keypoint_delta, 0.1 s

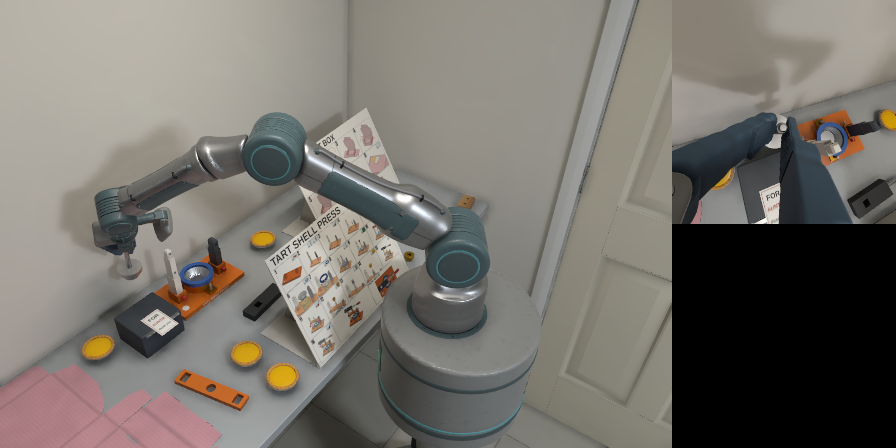R -510 899 1105, -23 81 53, 94 4 35, 11. Base. Camera 1119, 0 60 80, 100 0 0

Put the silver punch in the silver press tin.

R523456520518496515499496503 B500500500
